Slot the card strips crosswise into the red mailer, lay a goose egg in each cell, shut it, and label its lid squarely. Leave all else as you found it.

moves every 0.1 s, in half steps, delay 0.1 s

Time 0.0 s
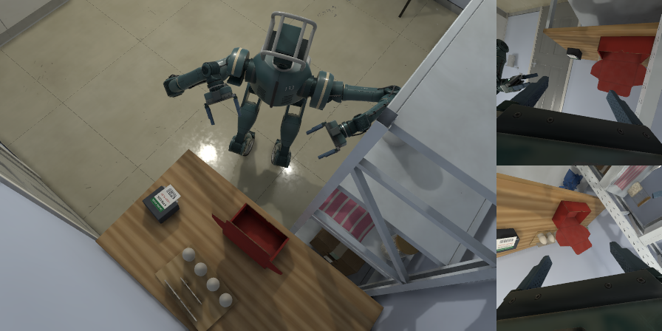C567 R503840439532542415592465517110e439874501 L595850418414538467536502407110e694852486

hold
L501500504499500498500
L500496516493504491500
L502488537483512478500
L509484560473518464500e496470530
L517486582465524450500e495460547
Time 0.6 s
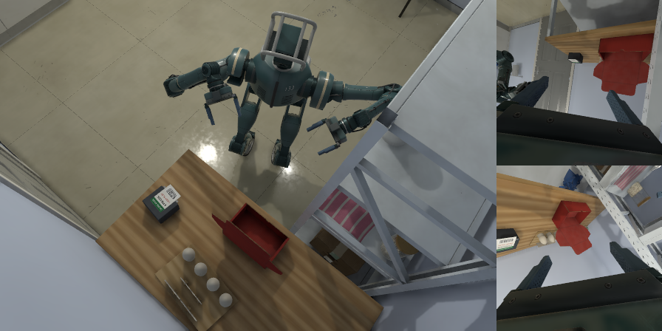C567 R503840438532542415592465517110e439874501 L596849423416544468531491405110e694850488

L528492600457528437500e491460558
L542498605456528425500e490460569
L556506605456526417500e484460577
L568510601461522411500e484466583
L576512595465516412500e478474585
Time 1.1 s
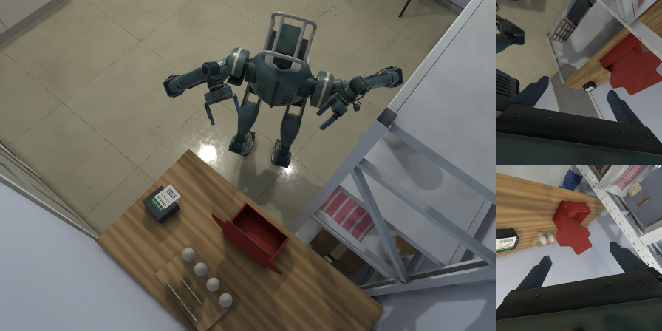C567 R503840438532542415592465517110e439874501 L606847449447576462488449415110e692840504

L578510586473508418500e478482583
L575506575482504428500e477490575
L563502561488500441500
L546500545492498457500
L527500528497498474500
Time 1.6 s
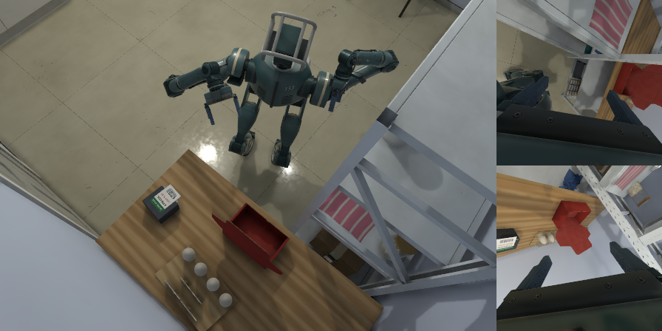C567 R503840439532542415592465517110e439874501 L624849469498585447450453427110e686837524

L511502511
hold
hold
hold
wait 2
R504502501501496498500
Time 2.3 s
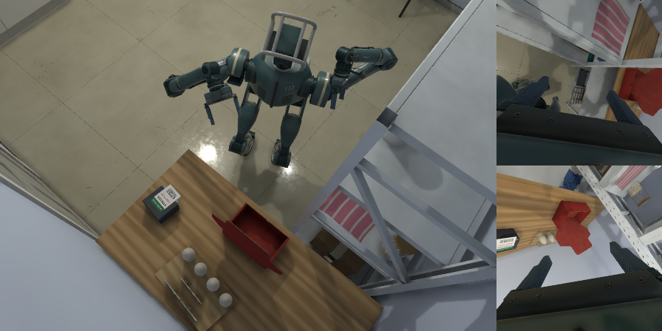C567 R503840438532542415592465517110e439874501 L626849471504585447447457427110e685837527

R509506502503490495500e500502506
R515508502504484493500e497504511
R518508505506482490500e494510514
R523508508506478486500e493510519
R524504510505474482500e492512523
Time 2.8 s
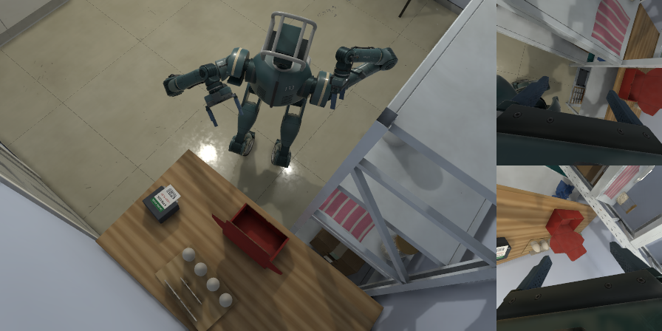C567 R506842439544543421587458526110e439876503 L626849471504585447447457427110e685837527

R524500510506472478500e492514523
R522492512505470472500e492516525
R518482512502472464500e492514531
R510470512503474458500e491516534
R498458507501478452500e491514536
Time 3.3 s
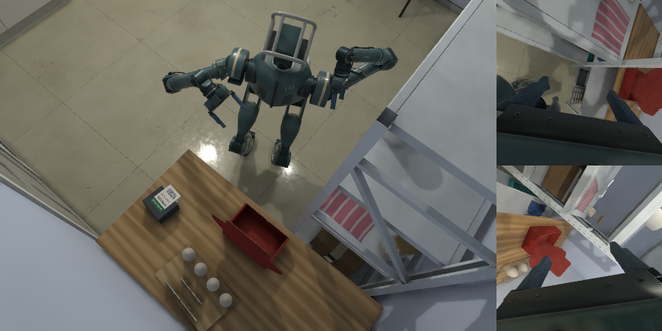C567 R511840442572530438565437544110e437879510 L626849471504585447447457427110e685837527

R484448500499482444500e492516538
R464438491497490438500e492510544
R441434481499500436500e492510546
R417432469500508432500e495506541
R390438456501518429500e494504545
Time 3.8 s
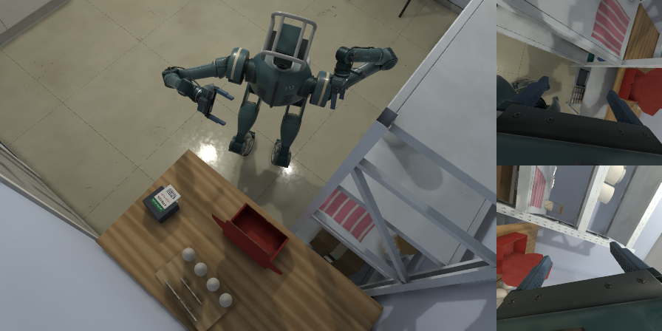C567 R502825440582487444521415549110e434882520 L626849471504585447447457427110e685837527

R362452445503528431500e495500547
R340470441508538433500e496498545
R323494440515546434500e498496544
R309520441520552436500e498492544
R301548450527556441500e499488542
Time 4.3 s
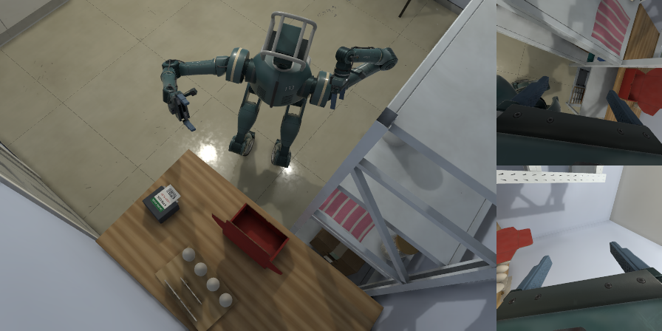C567 R462818426540452422482412544110e433882532 L626849471504585447447457427110e685837527

R302576462533556447500
R311596478536554452500e501482539
R324616493541554455500e501482533
R339630510546550458500e502482529
R360634527549546459500e502478529
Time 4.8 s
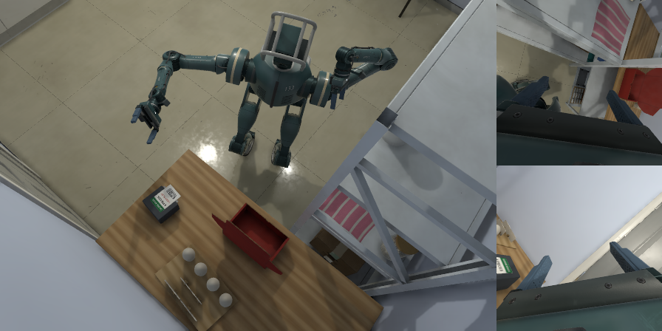C567 R412842420478477405461413530110e433878542 L626849471504585447447457427110e685837527

R385632541548540464500e503476524
R406628549547534466500e502478522
R424618557545528469500e503478518
R443606557542524472500
R460594557539520475500
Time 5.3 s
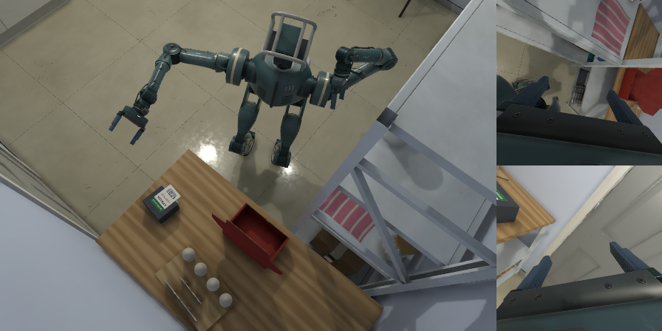C567 R386875432449527418442419510110e434872548 L626849471504585447447457427110e685837527

R473580553533514476500
R482566547528510480500
R488552539524508483500
R492538531519506486500
R498524521512504490500
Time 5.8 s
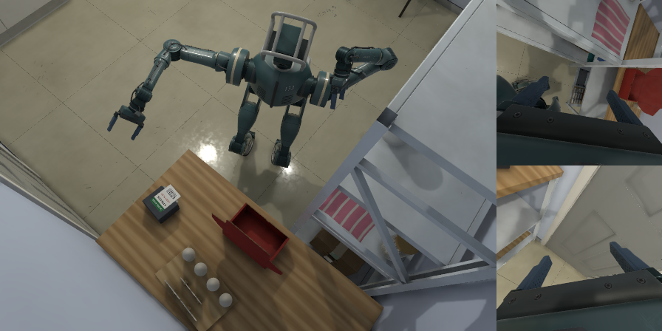C567 R380893445449556435428431497110e434869551 L626849471504585447447457427110e685837527

R499514513
R499504504502502499500
hold
hold
hold
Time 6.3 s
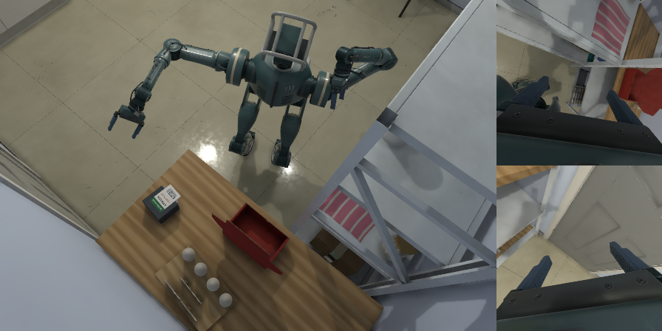C567 R380895447449560438426433496110e435868551 L626849471504585447447457427110e685837527

E491502
E467508
E433516
E399525
E376530
E367532
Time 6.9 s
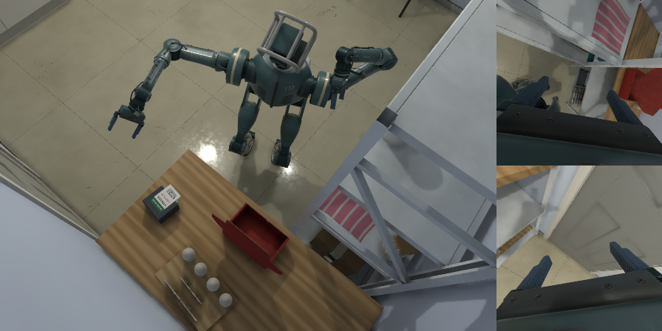C567 R380895447449560438426433496110e434868551 L626849471504585447447457427110e685837527

E375530
E398525
E433517
hold
hold
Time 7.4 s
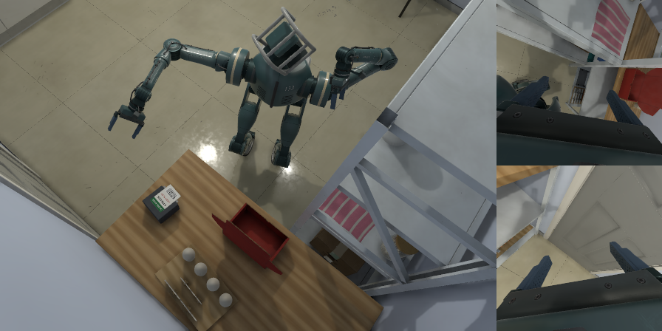C567 R380895447449560438426433496110e434868551 L626849471504585447447457427110e685837527

hold
hold
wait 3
R500494500e500490500 L500494500e498492504
R500482500e500476500 L500480500e498480504
R500466500e500462500 L500466500e499466502
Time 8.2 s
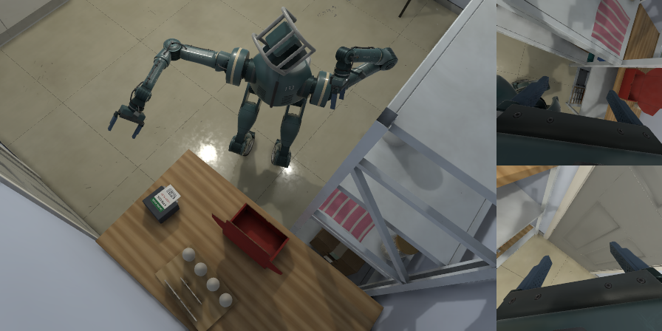C567 R380895447449560438426433496110e434868551 L626849471504585447447457427110e685836527

R500454500e500458500 L500454500e498456499
R500446500e501458498 L500446500e497450501
R500450500e500458500 L500448500e497452501
R500454500e500458500 L500456500e500456500
R500458500e500458500 L500458500e500456500
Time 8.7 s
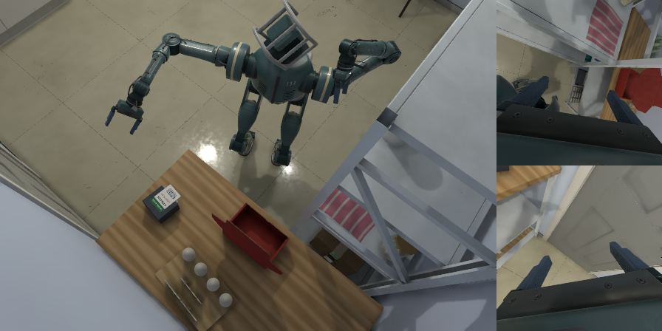C567 R380883447449560438426433496110e434857551 L626837471504585447447457427110e685825528

R500456500e500456500 L500456500e500456500
R500458500e500456500 L500456500e500456500
R500458500e500456500 L500458500e500456500
R501458498e500454500 L500458500e501456498
R500468500e500452500 L500468500e503462497
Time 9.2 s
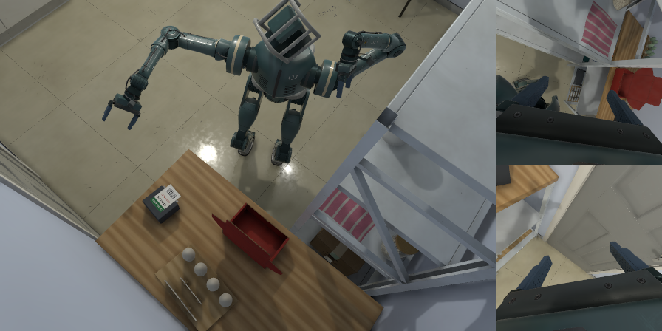C567 R380871447449560438426433496110e434846551 L626825471504585447447457427110e685814528

R500482500e500468500 L500482500e503476497
hold
hold
hold
hold
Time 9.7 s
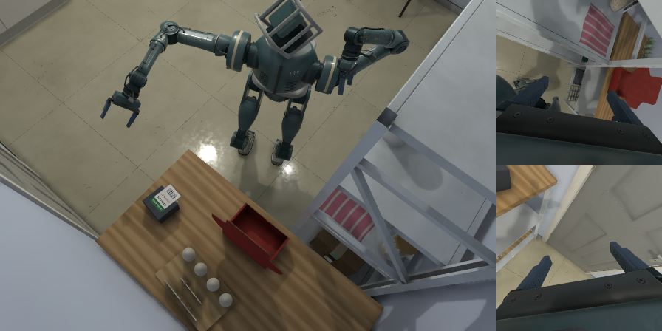C567 R380867447449560438426433496110e435839551 L626821471504585447447457427110e685808527

hold
B501499503
B504497510
B509495521
B514492532
B518490542
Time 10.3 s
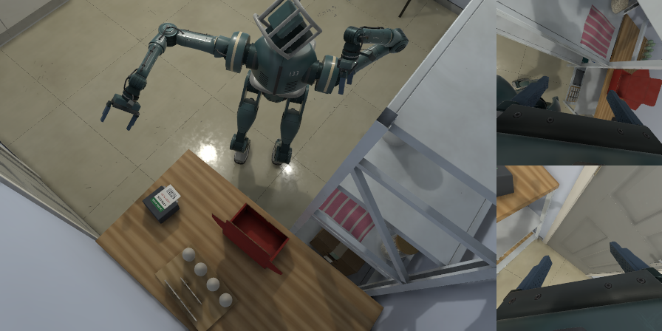C567 R381867441451560437426433494110e432839546 L626821472506585447449457425110e684808529

B521488552
B525486560
L501500498 B528484567
B531483573
B532482577
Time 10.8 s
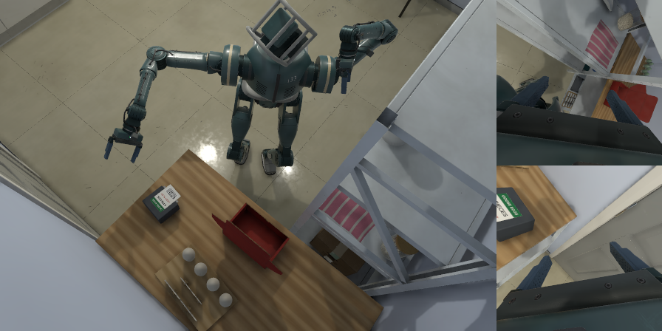C567 R392867396464560429429433479110e423840509 L627821474516585449465457417110e673808542

B534482580
B535481583
B535481584
B534481582
B534482579
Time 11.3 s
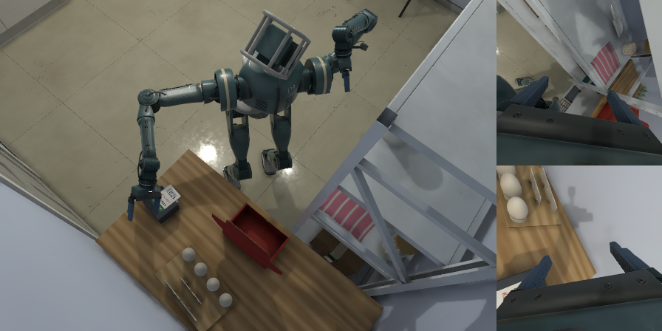C567 R426867335486560421438433459110e422840453 L628821478530585456490457410110e652809556

B532483575
B529484570
B526485563
B523487555
B519489546
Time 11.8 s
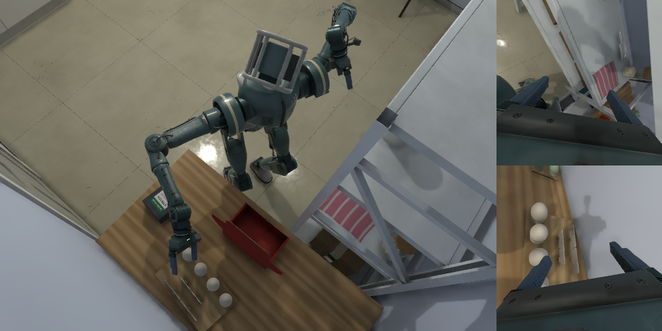C567 R470867290508560421451433444110e436840402 L627821482540585466515457411110e630808563

B515491537
B511493527
B507496516
hold
hold
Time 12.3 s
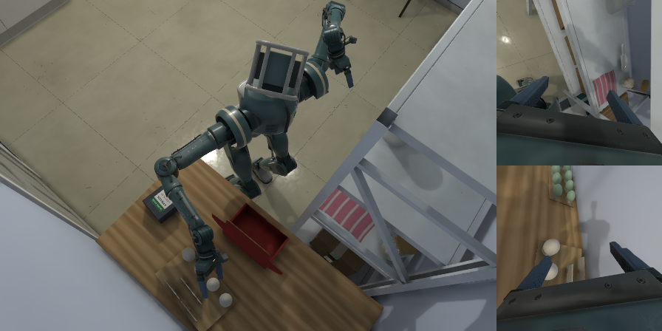C567 R495867274517560422458433439110e446840381 L627821483544585471525457413110e619808564

hold
hold
hold
hold
hold
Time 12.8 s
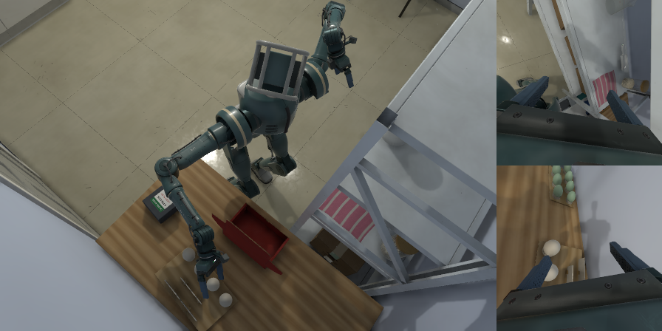C567 R495867274517560422458433439110e446839381 L627821483544585471525457413110e619808564

R487512505507504496460
R473526508517508492460
R460540514524510488460
R454548515529512485460
R449550518531514484460
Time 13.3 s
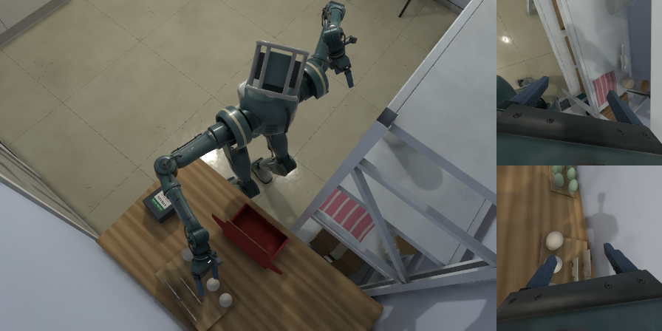C567 R489873276517569429450444434085e446837382 L627821483544585471526457413110e619808564

R449548518531514484460
R449550518531514484460
R451550518531514484464
R451550518532514486500
R451548518532514486500
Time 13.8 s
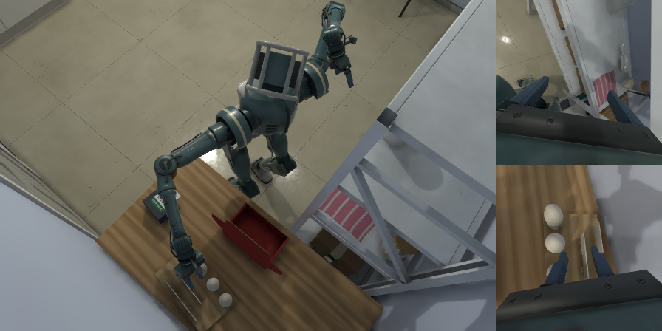C567 R475886281520583449435472429040e445837382 L627821483544585471525457413110e619808564

R451546518529514485500
R455542517527512485500
R462536515524510488500
R474526512517508492500
R487514505510504498500
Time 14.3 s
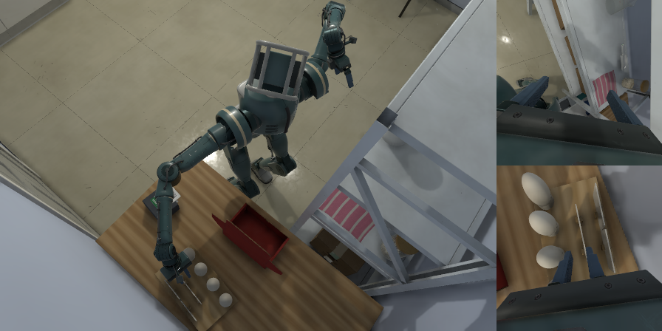C567 R464897286527591467426498433026e448845379 L627821483544585471525457413110e619808564

hold
R500500500
hold
hold
hold
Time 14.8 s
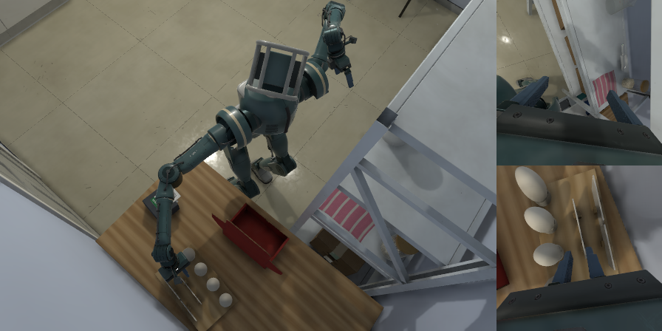C567 R463898286527591470425500434026e449847378 L627821483544585471525457413110e619808564

R503520485
R508540471500498500500
R513552468
R514548472498498500500
R512544481
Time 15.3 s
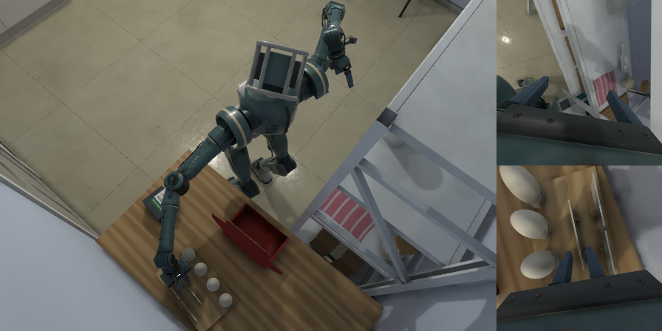C567 R465906281528591470426501433026e455855373 L627821483544585471525457413110e619808564

R511538487
R506524492
hold
hold
R500500500500500500492
R500500500
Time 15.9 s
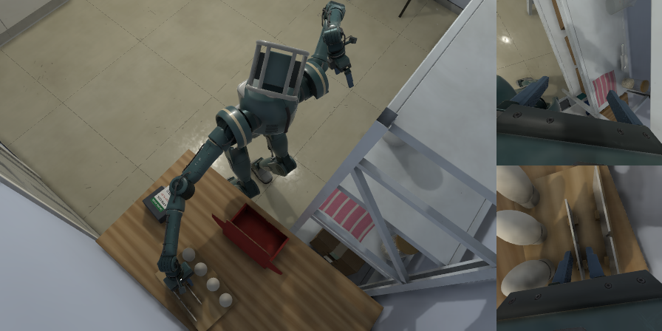C567 R467912279527591470426500433026e460859370 L627821483544585471525457413110e619808564

hold
R500500500500500500492
R500500500
R500500500500500500496
hold
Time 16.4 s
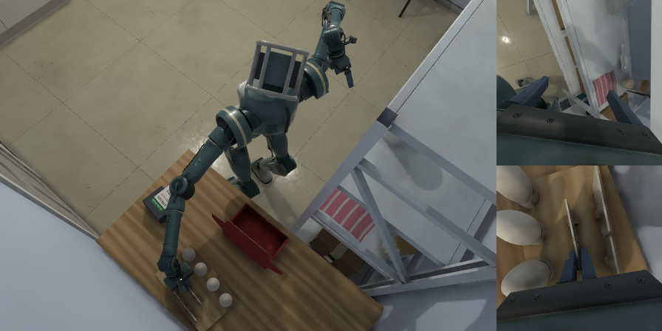C567 R467912279527591470426500433010e460859370 L627821483544585471525457413110e619808564

R500500500500500500497
hold
hold
hold
hold
R506500507
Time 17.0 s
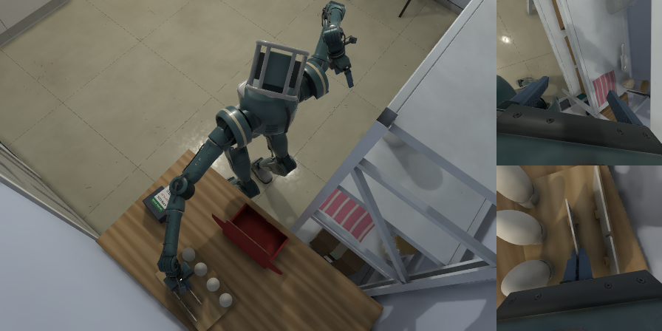C567 R467912279527591470426500433002e460859370 L627821483544585471525457413110e619808564

R514500515
R518498523
R520498522
R511498514
R505496505
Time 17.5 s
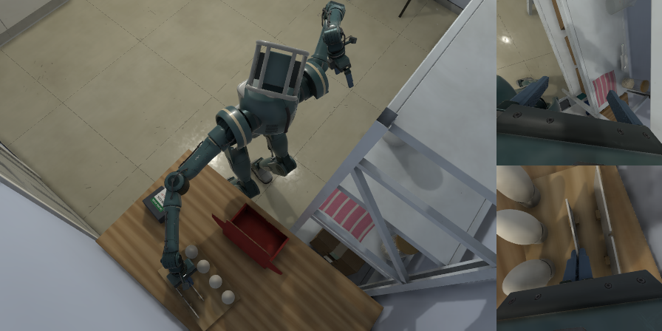C567 R470912282527591469426499433002e455857374 L627821483544585471525457413110e619808564

R500482500
R500462500
R500444500
R500436500502504500500
R497450497502516500500
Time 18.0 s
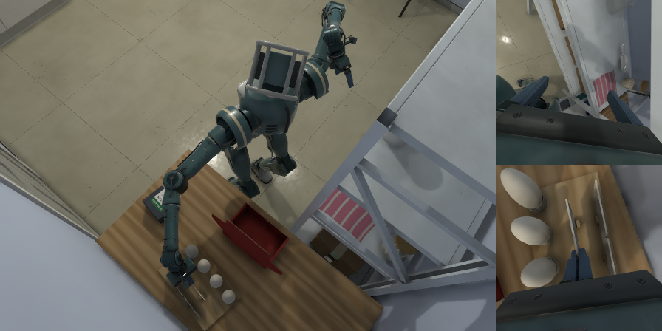C567 R470903282527591470426500433002e454855374 L627821483544585471526457413110e619808564

R496470493500526500500
R494486491500534500500
R494494491500536498500
R494498491500538498500
R494498493502538500500
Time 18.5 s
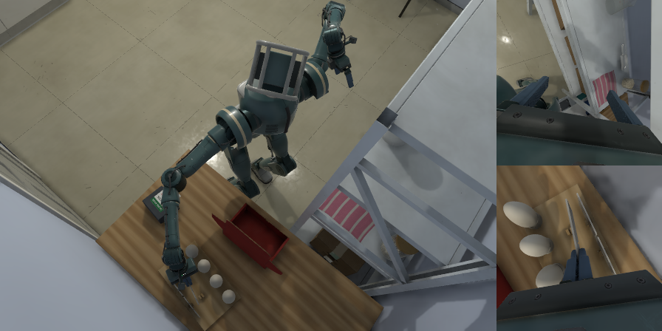C567 R469897280519591463411500455002e452851375 L627821483544585471525457413110e619808564

R494498493502538500500
R496498493500538500500
R496500491500538500500
R496498491500538500500
R496500493502538500500
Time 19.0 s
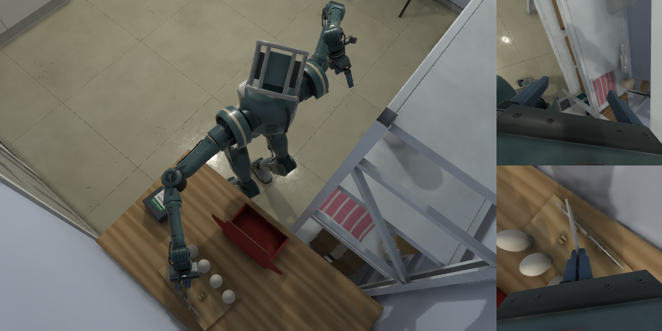C567 R467897278505591459401500488002e452852375 L627821483544585471525457413110e619808564

R496500493502538500500
R496502493500538500500
R498502492500538500500
R500502492500536500500
R500502492502536500500
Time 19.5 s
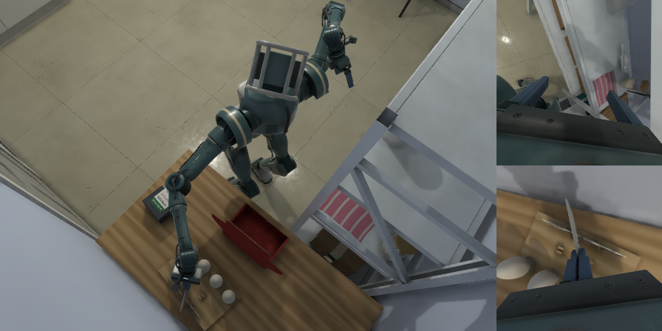C567 R467897276491591460403500523002e456855372 L627821483544585471525457413110e619808564

R500504492500538500500
R500504492500538500500
R500504492500538500500
R501504494502538500500
R501504494500536500500
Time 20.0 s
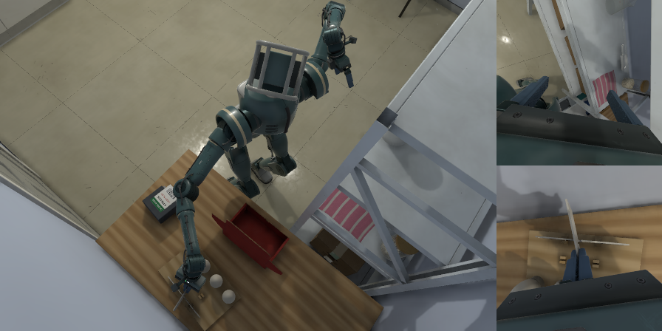C567 R467897274478591466416500554002e464858367 L627821483544585471525457413110e619808564

R501502494500534500500
R499502496500528500500
R501502498500520500500
R500502498500510500500
R500500498500504500500
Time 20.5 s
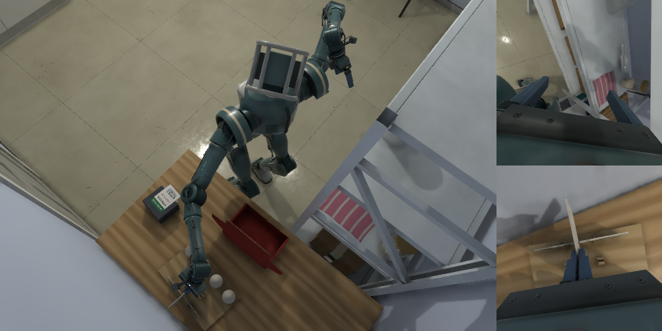C567 R467898273470591472432500574002e472859362 L627821483544585471525457413110e619808564

hold
hold
hold
R497508497502502500500
R495516495502502501500
R497520495
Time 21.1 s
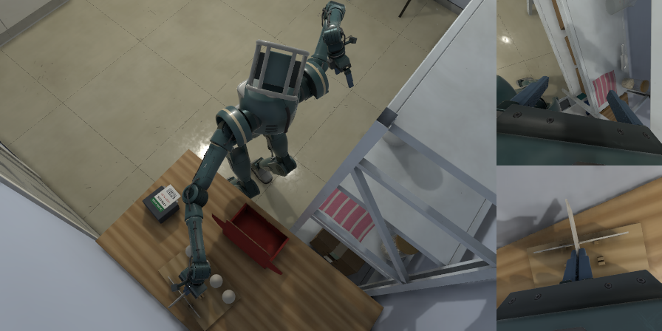C567 R466899273470592474434500575002e474859361 L627821483544585471525457413110e619808564

R500522498
R500524500
R500526500
R500530500
R500534500
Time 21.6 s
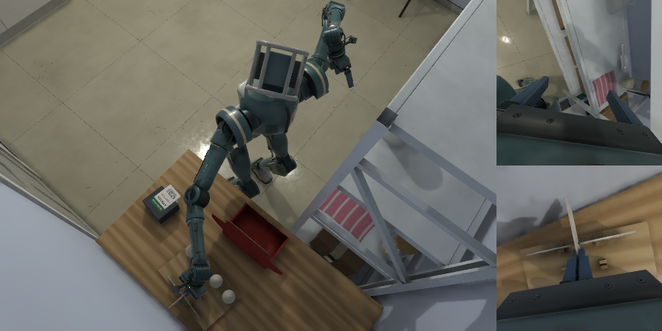C567 R466905272469591474433499575002e475861361 L627821483544585471525457413110e619808564

R500536500
R500546500
R500546500
hold
hold
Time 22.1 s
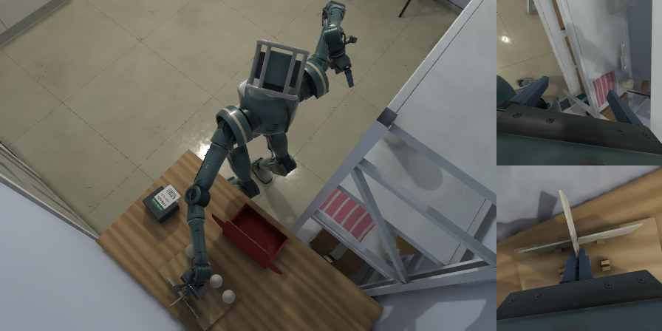C567 R467909272468591472434499575003e475863362 L627821484544585471526457414110e619808564

hold
hold
R498508499
R500498500
R502496501
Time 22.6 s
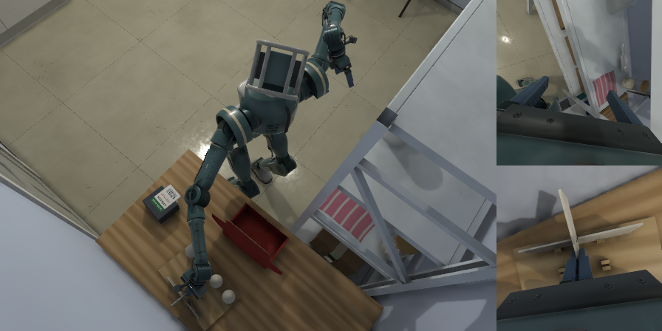C567 R467910273468591473433499575002e475863362 L627821484544585471526457413110e619808564

R505494503e494492499
R505496505
R503498503500502500500
R503504503
R502504500
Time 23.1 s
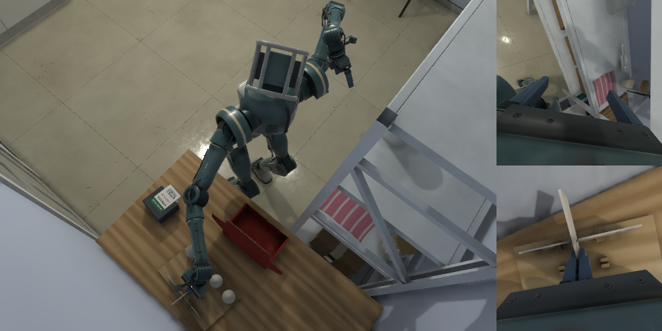C567 R468909273469591474434499575002e474862362 L627821483544585471526457413110e619808564

R500506498
R500506498
R498508499
R498510499
R498510499
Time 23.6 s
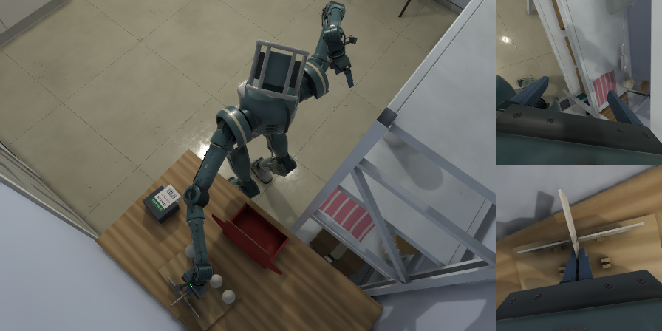C567 R468910273468591473434499575002e475862362 L627821484544585471526457413110e619808564

hold
hold
R500504500
R500498500
R500494502
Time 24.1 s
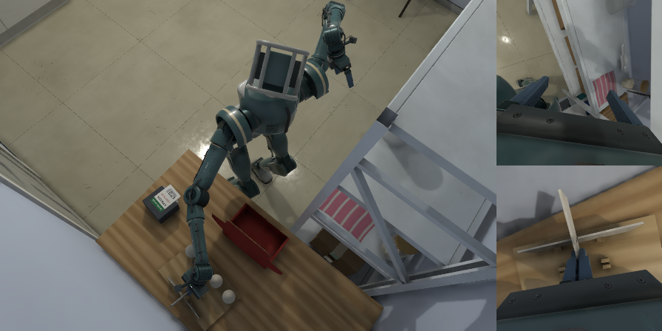C567 R467910273468591474434499575002e475862362 L627821484544585471525457413110e619808564

R502490501
R503492503
R505498503
R503502503
hold
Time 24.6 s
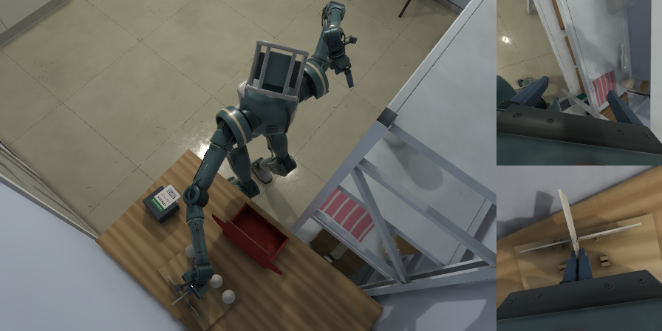C567 R468908273469591474434499575002e474862362 L627821483544585471525457413110e619808564

hold
hold
hold
R500504500500500500507
R500506500
R500508500
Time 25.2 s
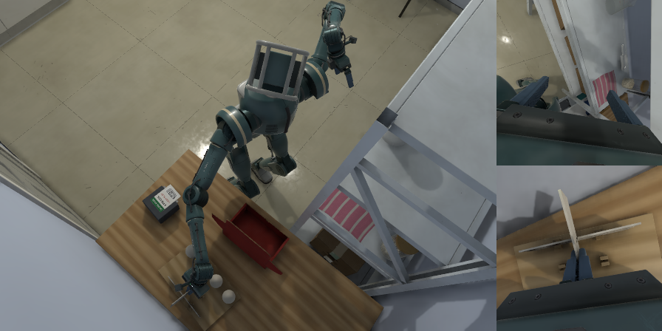C567 R468909274469591474434499575003e474862362 L627821483544585471526457413110e619808564

R500506500
R498506499
R497506497
R497506497
R495508497
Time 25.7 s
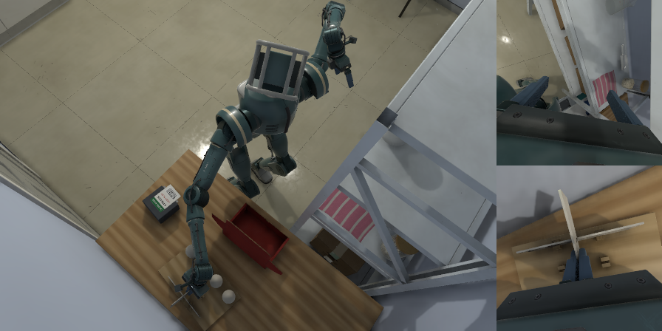C567 R468910273469591474434499575003e474863362 L627821484544585471526457413110e619808564

R495510497
R495510497
R498508499
hold
hold
